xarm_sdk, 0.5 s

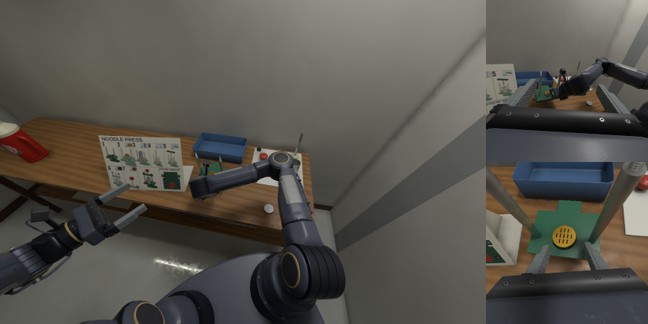R 555 -27 127, 66 -22 -72, -32 -95 0, 62. L 373 205 371, 51 -86 -7, -85 -51 12, 110. Base. Camera 48 -24 789, 64 -21 -74, -31 -95 0
right.set_servo_cartesian([554.7, -26.8, 126.9, -180.0, -43.7, -18.7])
right.set_gripper_position(481)
left.set_servo_cartesian([373.3, 205.4, 371.5, 120.9, -82.1, 0.0])
left.set_gripper_position(850)
base.move(0.0, 0.0, 0.0)

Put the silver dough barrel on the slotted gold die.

right.set_servo_cartesian([502.3, -115.8, 134.7, -180.5, -43.0, -25.5])
right.set_gripper_position(635)
left.set_servo_cartesian([373.3, 205.1, 371.4, 121.2, -82.2, -0.3])
